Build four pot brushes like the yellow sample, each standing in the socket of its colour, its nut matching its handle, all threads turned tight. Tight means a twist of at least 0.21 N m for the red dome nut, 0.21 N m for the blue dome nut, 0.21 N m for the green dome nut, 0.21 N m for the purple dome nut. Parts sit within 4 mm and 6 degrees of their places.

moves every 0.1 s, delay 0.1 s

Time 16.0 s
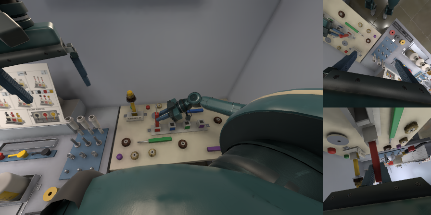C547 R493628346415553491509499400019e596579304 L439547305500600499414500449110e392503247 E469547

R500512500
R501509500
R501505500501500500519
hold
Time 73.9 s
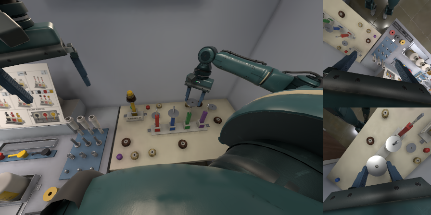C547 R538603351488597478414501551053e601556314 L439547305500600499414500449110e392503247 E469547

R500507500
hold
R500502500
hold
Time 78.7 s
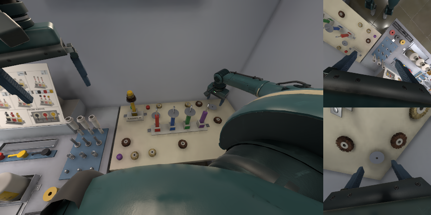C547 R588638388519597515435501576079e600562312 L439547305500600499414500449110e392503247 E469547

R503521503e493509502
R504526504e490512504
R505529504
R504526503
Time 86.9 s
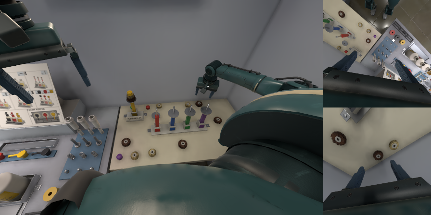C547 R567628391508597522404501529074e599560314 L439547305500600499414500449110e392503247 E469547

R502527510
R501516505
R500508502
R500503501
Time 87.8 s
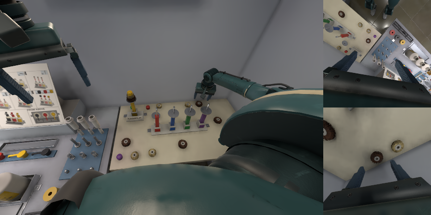C547 R568638395506597523403501523074e594567316 L439547305500600499414500449110e392503247 E469547

R501521505
R501527506
R501528506
R501526505
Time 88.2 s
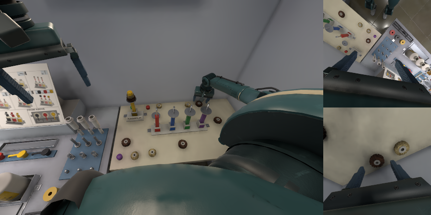C547 R568648397506597523403501523074e590571317 L439547305500600499414500449110e392503247 E469547

R501519504
R501512503500499499500
hold
R500502500500500500500
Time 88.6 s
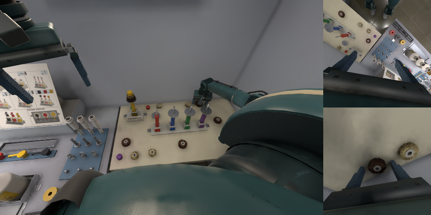C547 R569655399507597523402501522074e584576318 L439547305500600499414500449110e392503247 E469547

R500500500
R500500500500500500462
hold
hold
hold
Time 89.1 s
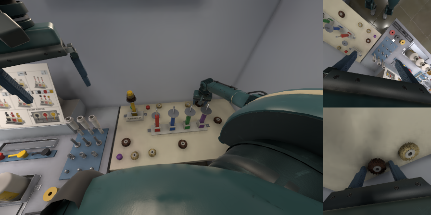C547 R569655399507597523402501522060e584576318 L439547305500600499414500449110e392503247 E469547

hold
hold
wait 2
R500495500
R500489499
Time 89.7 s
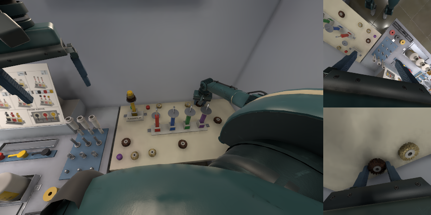C547 R569655399507597523402501522048e584576318 L439547305500600499414500449110e392503247 E469547

R498476496500501500500
R495465492500502500500
R491458485500504500500
R485458477500507501500
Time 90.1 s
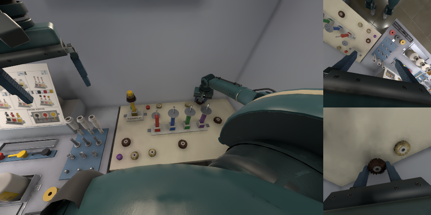C547 R568646397507597523403501524048e589572317 L439547305500600499414500449110e392503247 E469547

R481461470499510500500
R480465467499512500500e516479495
R480466466499512500500e513479497
R480466466499512500500
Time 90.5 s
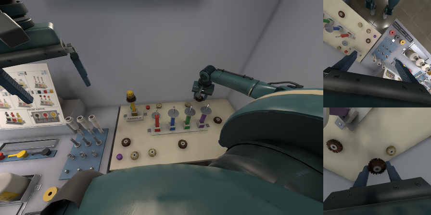C547 R560629386510597523407501536048e598563314 L439547305500600499414500449110e392503247 E469547

R479465466499512500500
R479465466500513501500
R479465466500513501500
R479466466499512500500
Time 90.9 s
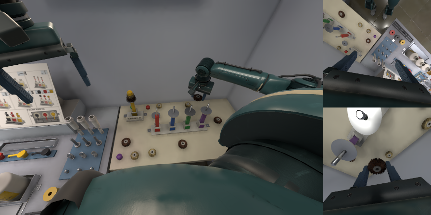C547 R551614372514597521415501552048e602556313 L439547305500600499414500449110e392503247 E469547

R479466467499511500500
R479468467500510500500
R482479471500507500500
R486493478499504500500e493503506
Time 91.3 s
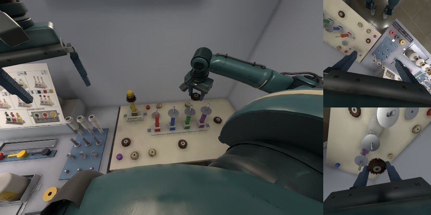C547 R542599358517597519424501565048e600556315 L439547305500600499414500449110e392503247 E469547

R491506486e495499504
R495513493e498500501
R498513497
R499508499
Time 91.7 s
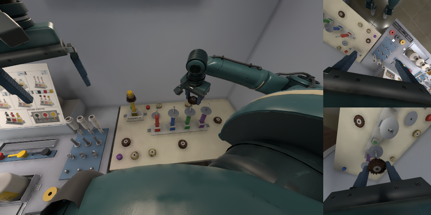C547 R538600351518597517427502568048e598557316 L439547305500600499414500449110e392503247 E469547

hold
hold
hold
R500502500
R501504500
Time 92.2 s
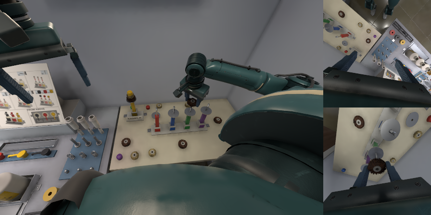C547 R538602351518597517427501568048e598557316 L439547305500600499414500449110e392503247 E469547

R501505500
R500506500
R500507500
R500508501
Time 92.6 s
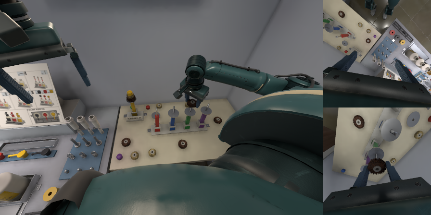C547 R538604351518597517427501568048e599558316 L439547305500600499414500449110e392503247 E469547

hold
hold
hold
R500504499
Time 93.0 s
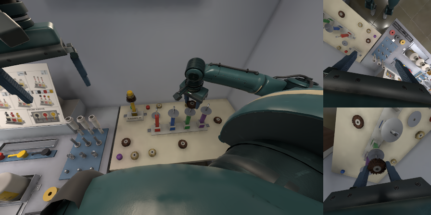C547 R538606351518597517427501568048e599558315 L439547305500600499414500449110e392503247 E469547

R500509500
R500515500
R499518500
R499520499
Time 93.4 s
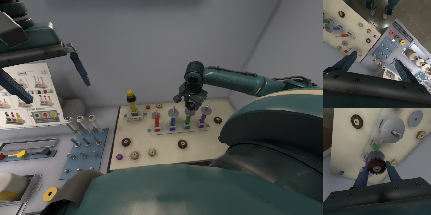C547 R538609351518597518427501568048e599559315 L439547305500600499414500449110e392503247 E469547

R500526499
R501518502
R500506500500500501515
hold
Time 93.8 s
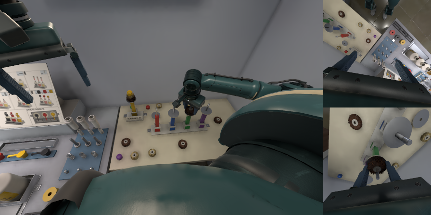C547 R539616352518597517426501568048e600561316 L441546305500600499414500449110e394503247 E469547

R500500500500500500500
hold
hold
hold
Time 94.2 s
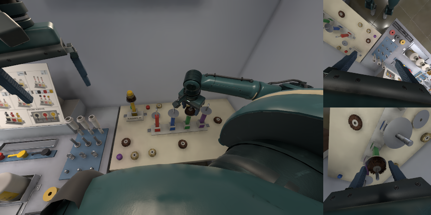C547 R538617351518597517427501568063e598561314 L439547305500600499414500449110e392503247 E469547

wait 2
R500496500
R500490499
R499479497500498500500
R498473493499494500500
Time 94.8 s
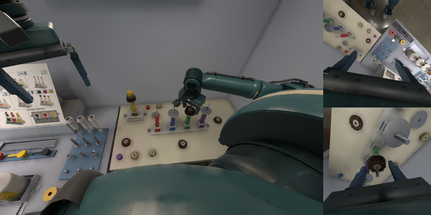C547 R538614351517597517427501568063e598561314 L439547305500600499414500449110e392503247 E469547

R496485487498488501500
R494503480496482502500
R492516476495475503500
R490520473494470503511
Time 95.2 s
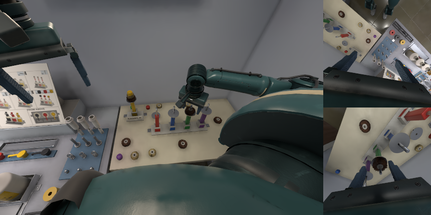C547 R536610344512598516414502551063e601557314 L439547305500600499414500449110e392503247 E469547

R491522472493467502500
R491523471493467502500
R492523472493468501500
R492523472492468500500
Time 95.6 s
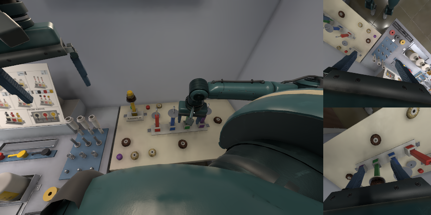C547 R532620332502600510400501506074e603555311 L439547305500600499414500449110e392503247 E469547

R493526476493469499500
R495530481494473499500
R497530488496483499500
R499525495499493499500
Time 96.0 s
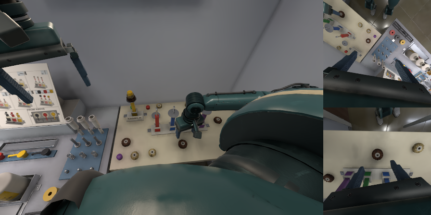C547 R529632323501600500407501464074e602561311 L439547305500600499414500449110e392503247 E469547

R500517498500498500500
R500508499
R500503500
hold
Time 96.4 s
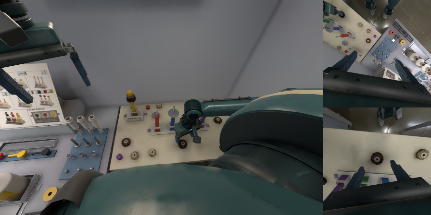C547 R529638322501600500408501461074e601565310 L439547305500600499414500449110e392503247 E469547

hold
hold
R500505500
R500512500
R500522500
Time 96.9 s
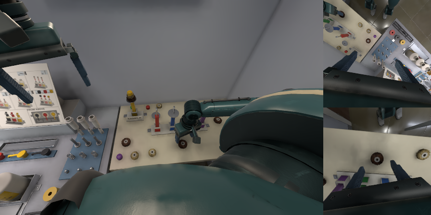C547 R529639322501600500408501461074e600565310 L439547305500600499414500449110e392503247 E469547

R500527501
R500529500
R500527500e494510499
R500519500
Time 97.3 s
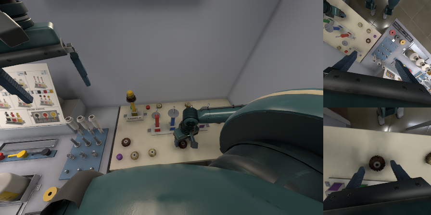C547 R529651322501600499408501461074e599571309 L439547305500600499414500449110e392503247 E469547

R500512501
hold
hold
R500500500
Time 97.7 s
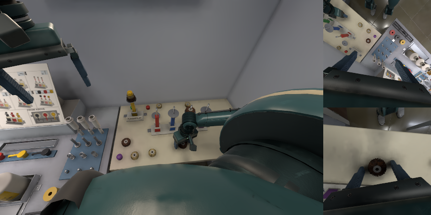C547 R529656322501600500408501461074e597573308 L439547305500600499414500449110e392503247 E469547

R500500500500500500462
hold
hold
hold
hold
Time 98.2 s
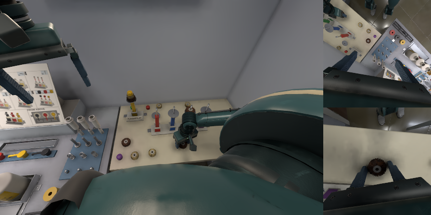C547 R529656322501600500408501461054e597573308 L439547305500600499414500449110e392503247 E469547

hold
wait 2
R500496500
R500489500
R500476501500499500500
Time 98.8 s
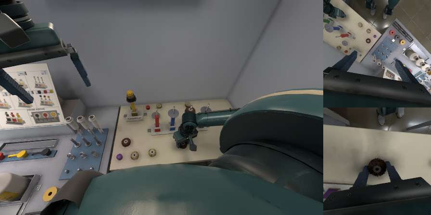C547 R529655322501600500408501461049e597573308 L439547305500600499414500449110e392503247 E469547

R499463501500498500500
R499454502500495499500
R499451504500492499500
R497449506499490500500
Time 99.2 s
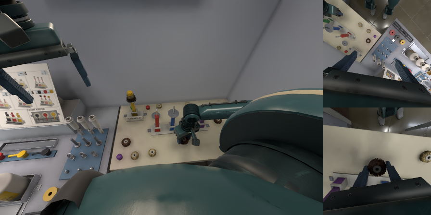C547 R529641323501600500409501458049e600566310 L439547305500600499414500449110e392503247 E469547

R496450507499488500500
R495449509500487500500
R494450512500487500500
R493451514500488500500
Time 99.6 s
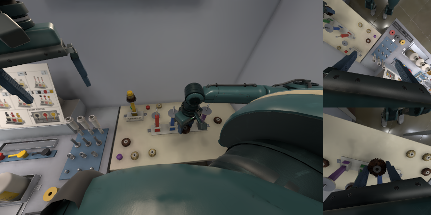C547 R527619326501600500418501443049e601559313 L439547305500600499414500449110e392503247 E469547

R491454516500488500500
R489463521500489499500
R487473526499490499500
R483480533499490500500e475505519
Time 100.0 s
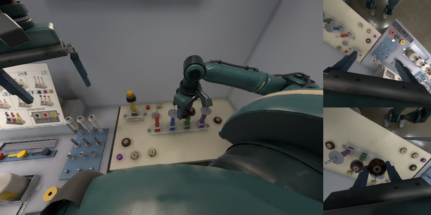C547 R523599333501600500429501430049e595558318 L439547305500600499414500449110e392503247 E469547

R481485535500491500500e476495520
R485498528501493500500e484492514
R491512517e493498505
R496522508
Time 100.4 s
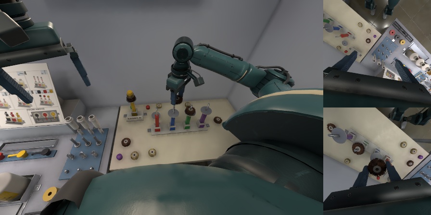C547 R517593346502600499439500421049e586557326 L439547305500600499414500449110e392503247 E469547

R498523503500499500500
R499517502500499500500
R500508501
R500503500
